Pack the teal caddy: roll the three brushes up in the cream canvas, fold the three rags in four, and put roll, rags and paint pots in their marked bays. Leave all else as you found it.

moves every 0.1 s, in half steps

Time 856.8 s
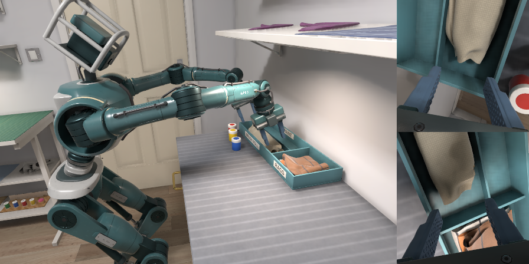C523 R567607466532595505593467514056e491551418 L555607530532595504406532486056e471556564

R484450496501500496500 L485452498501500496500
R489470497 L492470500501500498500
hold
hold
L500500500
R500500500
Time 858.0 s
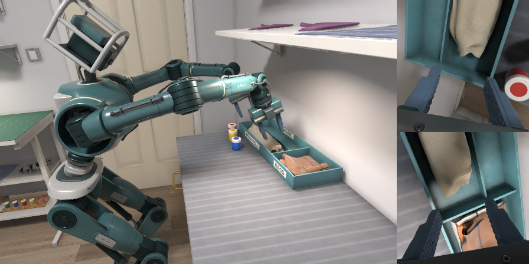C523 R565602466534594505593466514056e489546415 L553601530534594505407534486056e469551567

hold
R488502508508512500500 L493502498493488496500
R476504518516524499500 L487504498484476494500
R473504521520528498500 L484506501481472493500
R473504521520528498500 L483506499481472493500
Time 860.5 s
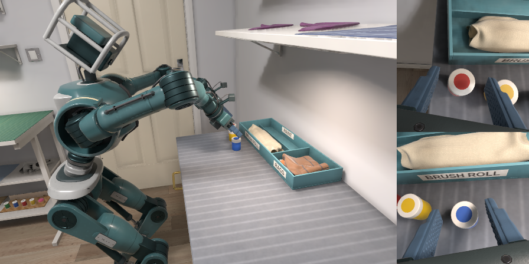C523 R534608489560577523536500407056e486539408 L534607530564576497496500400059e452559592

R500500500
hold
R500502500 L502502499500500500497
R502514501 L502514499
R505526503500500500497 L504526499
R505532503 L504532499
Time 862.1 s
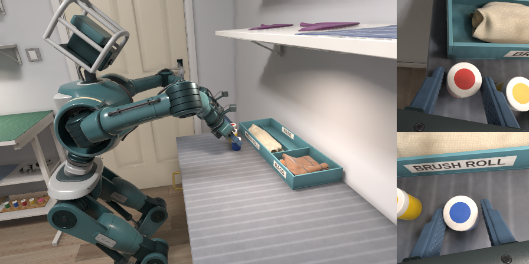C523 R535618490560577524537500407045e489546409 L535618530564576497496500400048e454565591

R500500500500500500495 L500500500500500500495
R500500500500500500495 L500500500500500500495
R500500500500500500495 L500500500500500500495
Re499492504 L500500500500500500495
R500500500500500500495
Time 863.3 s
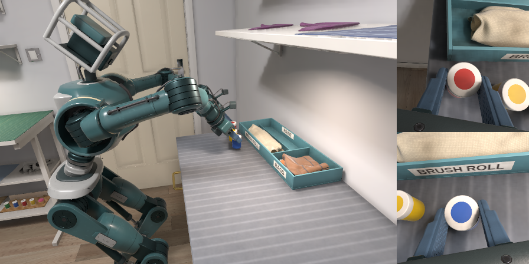C523 R535615490560577523537500407039e488543409 L535614530564576497496500400039e453563591

R506458498 L504458499e499474498
R508460498 L506460498
R513458496 L510460499
R537458491500504500500 L533458499500498500500
R564460485500508500500e497490505 L555460496500496500500
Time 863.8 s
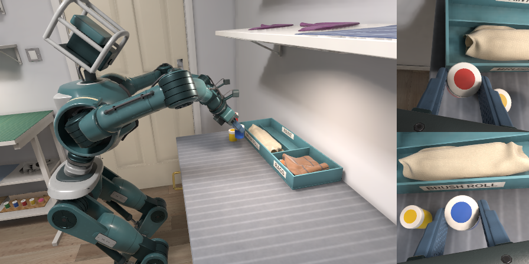C523 R539603489560577523535500406039e486539407 L539603530564577497496500400039e455557590

R580476482500508500500e503502510 L565476495
R582492480499506498500e508514512 L566492497500496500500
R582500480501506498500e510522514 L566500497
R582500480502506499500e511524517 L566500497501496498500
R582500480500506500500e511526524 L566500497
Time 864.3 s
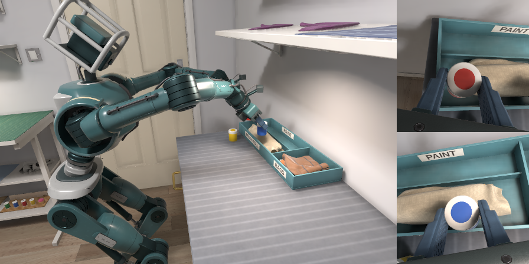C523 R562600483561577519529500404039e488542411 L557599529564577500500500400039e464557578

R582498482499506498500e511530530 L566502497500498500500
R582498482499506498500e511534536 L566502497500496500500
R580500481499506498500e511536545 L566502497
R576508482e511542553 L564508498501496498500
R567516486500504500500e506546561 L558516499500496500500
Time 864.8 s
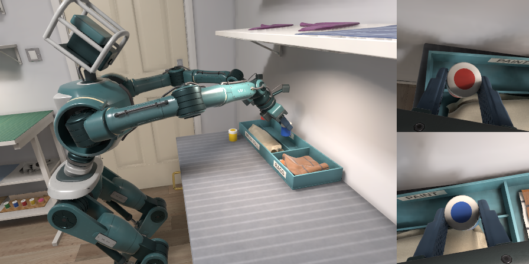C523 R584601478562577516525500403039e491552423 L575600527564577502503500400039e473559562

R543528491 L539528499
R518534497 L516534499499498498500
R506522500 L504524501
hold
hold
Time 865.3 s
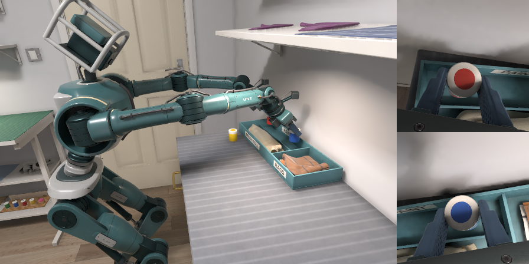C523 R590606477562577515523500403039e491559430 L580606527564576503504500400039e475563555

hold
R500516500 L500514500
R502530499 L502530501
R502538499 L502538501
R502534499 L502534499
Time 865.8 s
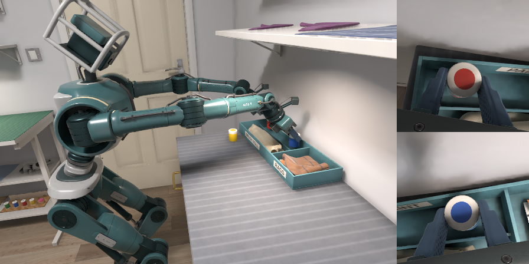C523 R590612477562577515524500403039e492562430 L581611528564577502504500400039e475566555

R500526500 L501526498
R500516500 L500516500
R500512500 L498512501
R500510500 L500510500
R501506502 L500506500
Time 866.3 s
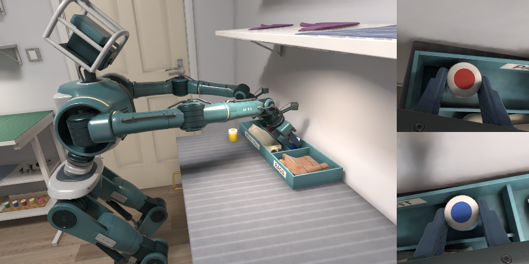C523 R590617477562577515524500403039e492565431 L581616527565576503504500400039e475569554

R500502500
hold
L500506500
L500506500501500502500
hold
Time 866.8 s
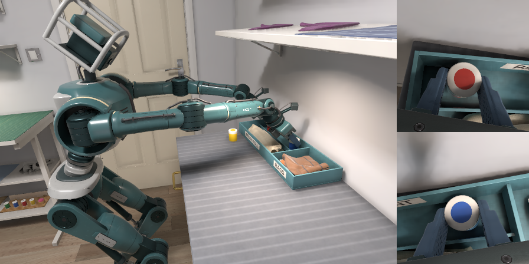C523 R590617477562577515524500403039e492565431 L581616527565576503504500400039e475569554

hold
R501502502 L500504500
R501504502 L500502500
hold
R500504500
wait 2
R500506500500500500513 L500502500500500500513
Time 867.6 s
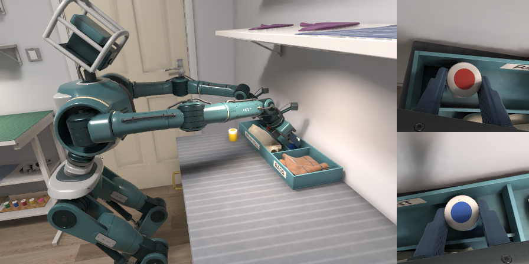C523 R590617477562577515524500403039e492565431 L581616527565576503504500400039e475569554

hold
hold
R500498500
R498486501 L498488501
R498468501 L498472501
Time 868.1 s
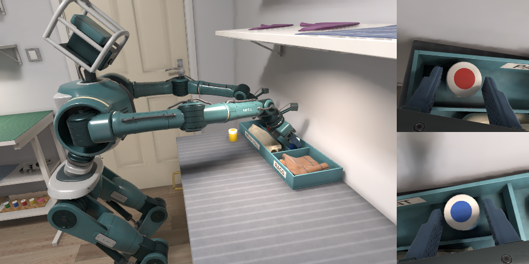C523 R590617477562577515523500403052e492565430 L581616527564576503504500400052e475569554

R491448497 L492454500
R484434494e499446467 L482438497e491460519
R484442494 L485444498
R491472497 L491472498
hold
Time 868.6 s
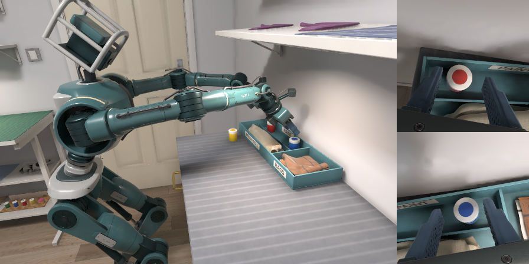C523 R587604476563576515523500403052e491555425 L578603527565576503504500400052e474561558

hold
hold
R469490480499502504506 L463498488500504500503
R437480456499502511512 L426496476500506500506
R425472445497502511500 L410492472500508500500
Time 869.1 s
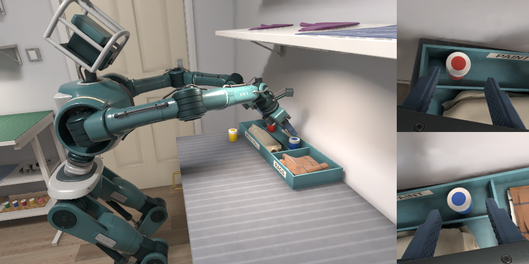C523 R581602471560579514522500403061e490551415 L570603525565576501502500400058e471560566

R425476445497502511508e476454419 L410496470500508500500e471482559
R428478446498504513500e472458427 L412500472500508500500e471482548
R425478445498504513506e471466431 L412498472500508500500e475486541
R428480446496504514500e471474436 L424500475501506502500
R433484449498504513504e468476443 L434504476499506502503
